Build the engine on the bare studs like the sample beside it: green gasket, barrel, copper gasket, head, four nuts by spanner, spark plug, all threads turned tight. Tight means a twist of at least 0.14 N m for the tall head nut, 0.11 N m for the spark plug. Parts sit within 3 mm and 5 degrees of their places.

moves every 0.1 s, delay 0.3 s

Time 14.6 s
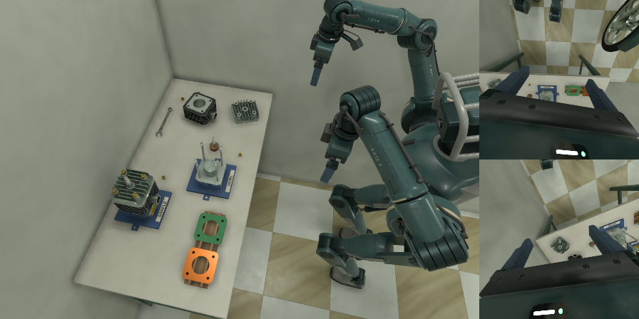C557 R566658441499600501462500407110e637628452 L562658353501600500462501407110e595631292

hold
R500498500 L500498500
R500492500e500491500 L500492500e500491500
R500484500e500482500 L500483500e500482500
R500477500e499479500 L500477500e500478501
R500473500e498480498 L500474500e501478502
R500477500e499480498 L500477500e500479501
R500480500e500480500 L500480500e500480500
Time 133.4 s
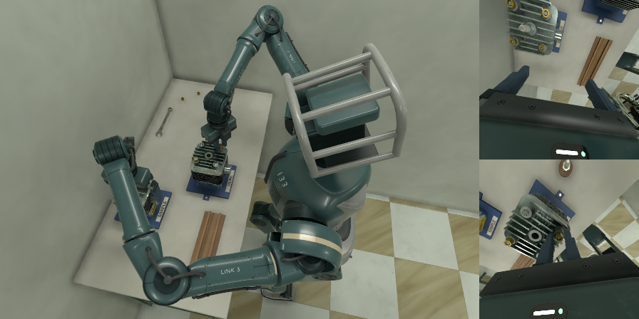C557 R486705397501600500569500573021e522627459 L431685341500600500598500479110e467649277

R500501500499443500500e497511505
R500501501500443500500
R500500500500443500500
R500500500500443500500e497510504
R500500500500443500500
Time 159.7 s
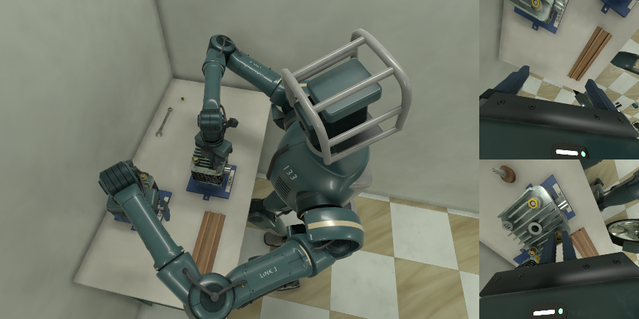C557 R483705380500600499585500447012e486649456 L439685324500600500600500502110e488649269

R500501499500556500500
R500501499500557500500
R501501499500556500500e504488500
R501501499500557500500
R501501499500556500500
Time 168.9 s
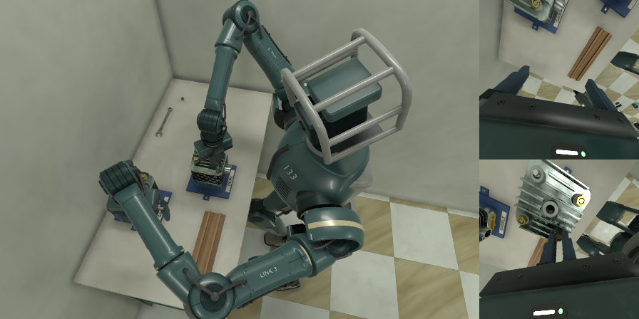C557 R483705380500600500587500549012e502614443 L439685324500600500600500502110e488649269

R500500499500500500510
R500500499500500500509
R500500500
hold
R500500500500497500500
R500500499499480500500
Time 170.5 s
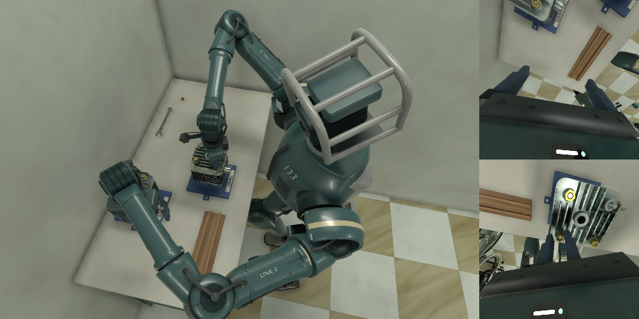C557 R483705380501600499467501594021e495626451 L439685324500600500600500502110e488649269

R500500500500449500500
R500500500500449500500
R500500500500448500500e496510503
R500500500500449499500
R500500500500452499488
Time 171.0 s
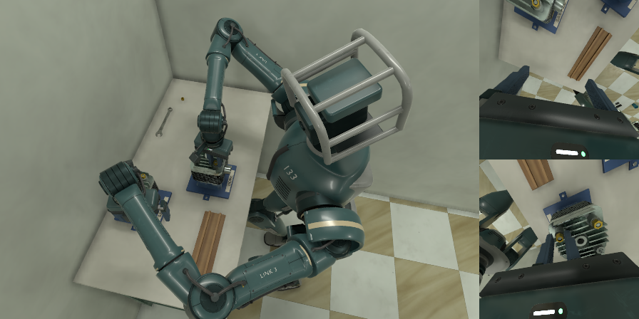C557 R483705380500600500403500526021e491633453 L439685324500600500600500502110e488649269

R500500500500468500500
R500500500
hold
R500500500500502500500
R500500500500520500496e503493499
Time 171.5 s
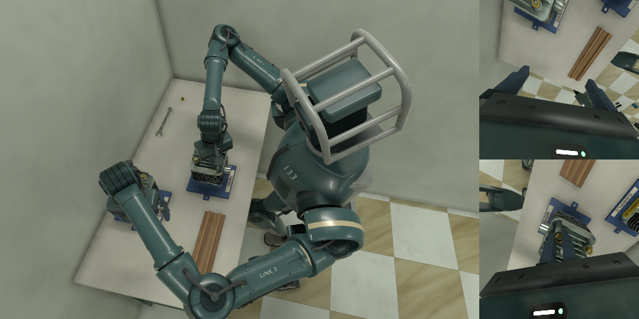C557 R483705380500600500413500451013e489639454 L439685324500600500600500502110e488649269

R500500500500541500500
R500500500500550500500
R500500500500552500500e505487497
R500500500500551500500
R501500500500552500500
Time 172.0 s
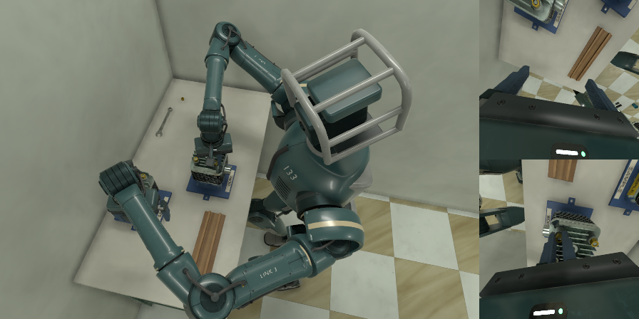C557 R483705380500600500401500490012e490637454 L439685324500600500600500502110e488649269

R501500500500552500500e507486495
R501500500500551500500
R501500499500552500500
R502500499500552500500
R502500499500552500500e508484492
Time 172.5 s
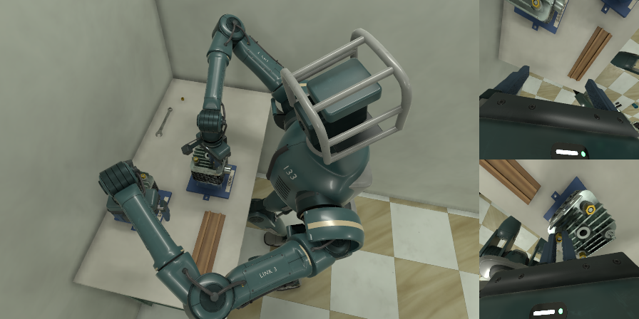C557 R483705380500600499437501577012e493630452 L439685324500600500600500502110e488649269

R502500498500552499500
R502500498500552499500
R502500498500552499500e510483489
R502500497500552500500
R502500497500549500500
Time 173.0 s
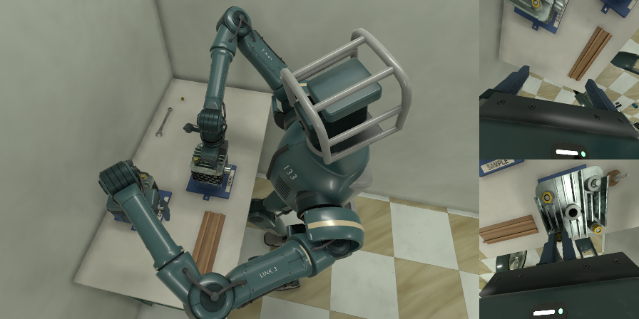C557 R483706381500600500531500595012e497622449 L439685324500600500600500502110e488649269

R502500497499532500500
hold
hold
R501500497499500499500
hold
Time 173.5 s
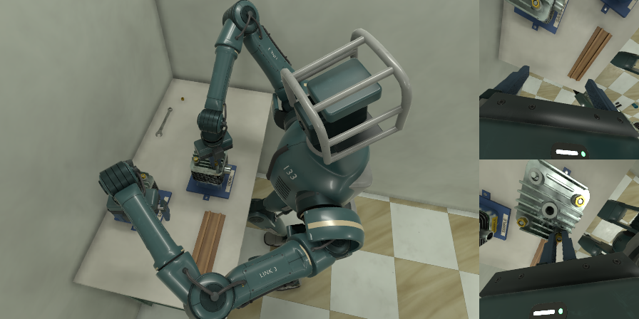C557 R483706381500600500589500545012e502614444 L439685324500600500600500502110e488649269

R500500499500500500500
hold
hold
hold
R500500500500500500500
hold
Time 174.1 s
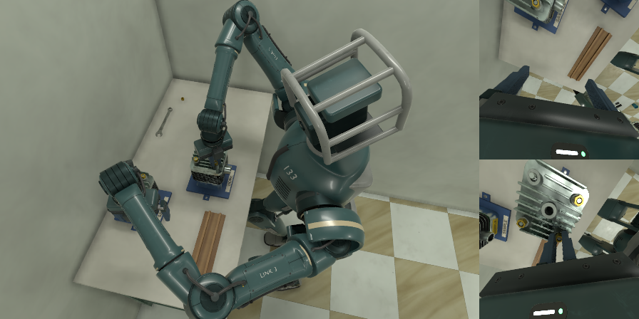C557 R483706381500600500590500544012e502614444 L439685324500600500600500502110e488649269

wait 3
R500500500500500500510
R500500500500500500509
hold
hold
R500500499499486500500
R501500498499462500500
R501500498499448500500
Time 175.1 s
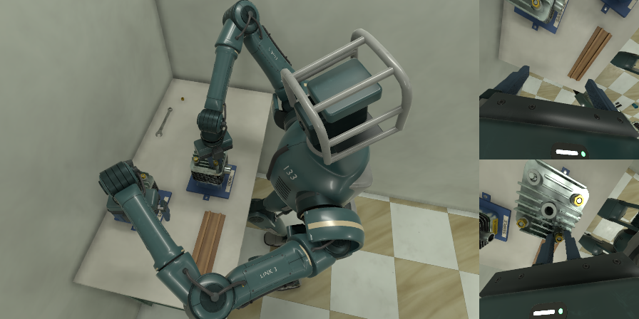C557 R483706381500600500590500544021e502614444 L439685324500600500600500502110e488649269

R500500499500443500500
R500500500500443500500
R500500500500444500500e492515507
R500500500500444500500
R500500500500443500500
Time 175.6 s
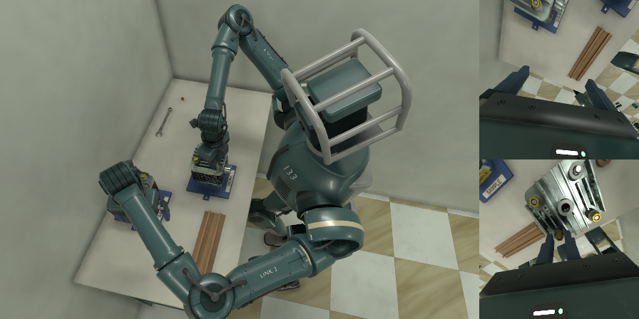C557 R483706380500600499539501592021e498621448 L439685324500600500600500502110e488649269

R500500500500443500500e493514506
R500501500500444500500
R500500500500443500500
R500500501500443500500e494513504
R500500501500443500500
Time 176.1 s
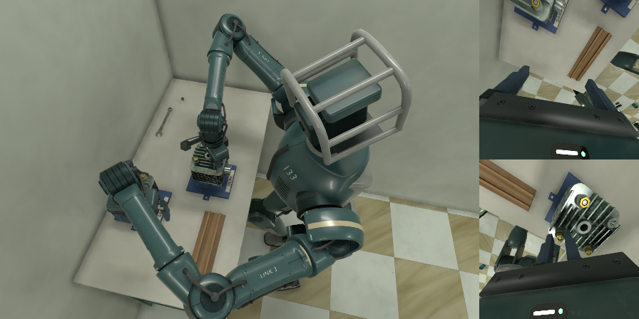C557 R483705380500600500437501578021e493630452 L439685324500600500600500502110e488650269

R500500500500443499500e495511503
R500501500500444499500
R500500500500444500500
R500500500499443500500e497510502
R500500500500443500500
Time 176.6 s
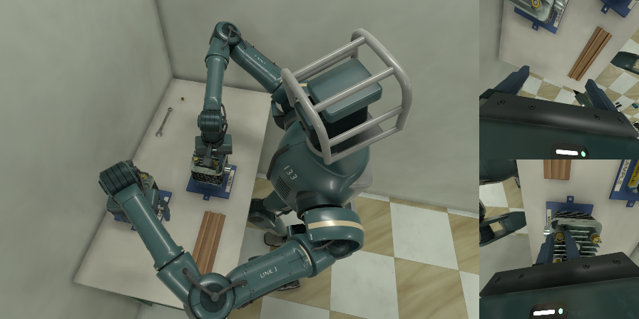C557 R483705380500600500402500480021e490637454 L439685324500600500600500502110e488649269

R500500500500443500500
R500501500500443500500e497509501
R500501500500443500500
R500500500500443500500
R500500500500444499500
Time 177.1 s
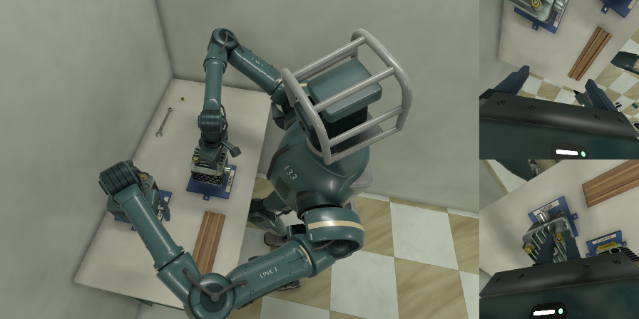C557 R483705380500600500472500404021e488644455 L439685324500600500600500502110e488649269

R500500500500444500500e498507500
R500500500500456500488
R500500500500479500500
R499500500500495500500
hold
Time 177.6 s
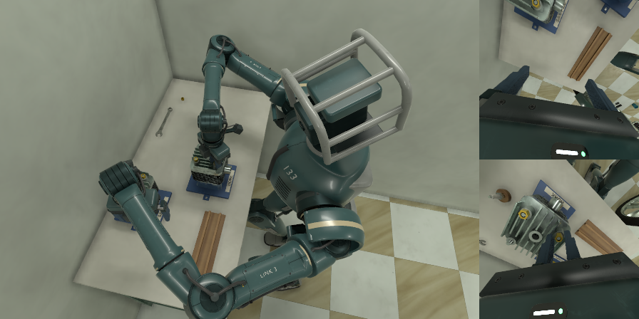C557 R483706380500600499572500430021e486649456 L439685324500600500600500502110e488649269

R500500499500513500500
R500500499500536500496
R500500499500552500500e503489499
R500500499500556500500
R500500499500557500500
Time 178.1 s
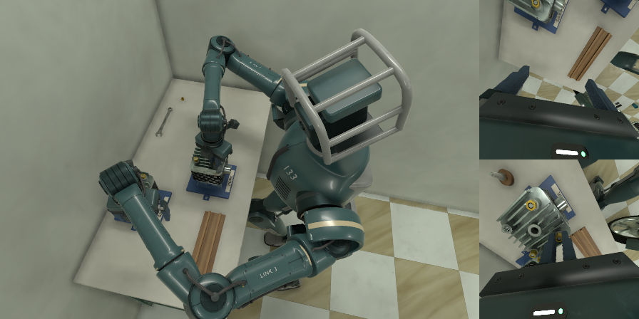C557 R483706380500600499579500439012e486650456 L439685324500600500600500502110e488649269

R500500499500556500500
R500500499500556500500e504487498
R500500499500556500500
R500500499500556500500
R500500499500557500500
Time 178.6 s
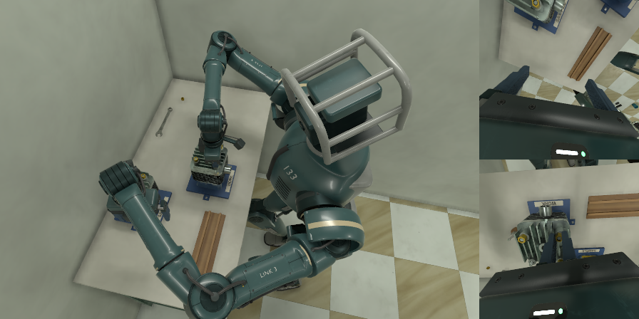C557 R483706380500600500488500401012e487645456 L439685324500600500600500502110e488649269

R500500499501556500500e504487497
R500500499501556500500
R500500499500557500500
R500500499500557500500e506486497
R500500499500556500500
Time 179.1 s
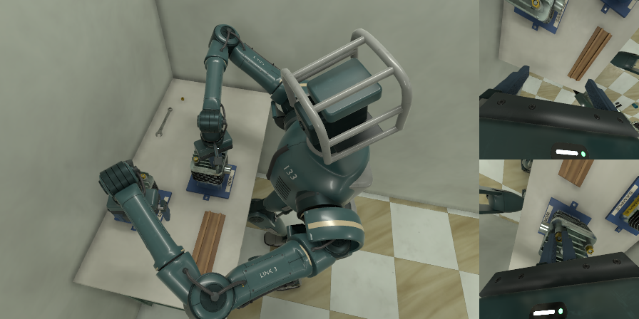C557 R483706380501600500407500463012e489639455 L439685324500600500600500502110e488649269

R500500499500556501500
R500500499500556501500e506486494
R500500499500556500500
R500500498500556500500e508483493
R500500498500556500500
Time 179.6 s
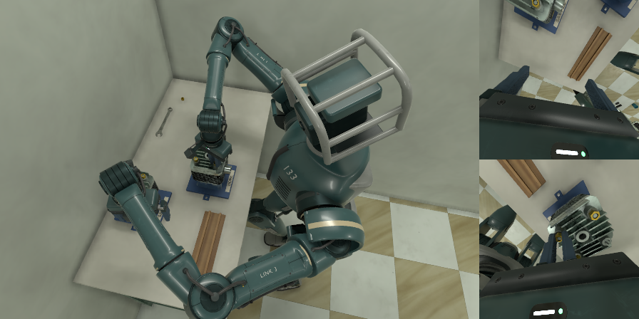C557 R483706380500600500424501565012e492632453 L439685324500600500600500502110e488649269

R500500498500556500500
R500500498500557500500
R501500498500556500500e510482489
R501499498500556500500
R501499498500543500500
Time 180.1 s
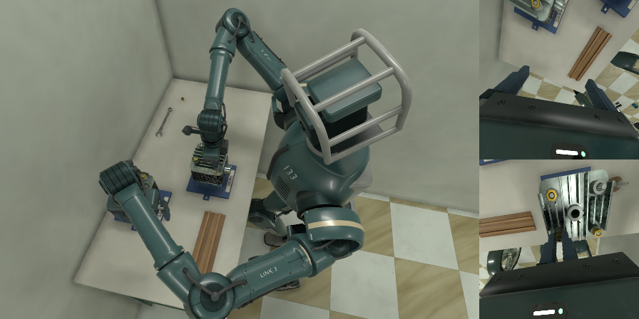C557 R483706380500600499522501598012e497623449 L439685324500600500600500502110e488649269

R500499498500520500500
hold
hold
R500500500500500500500
hold
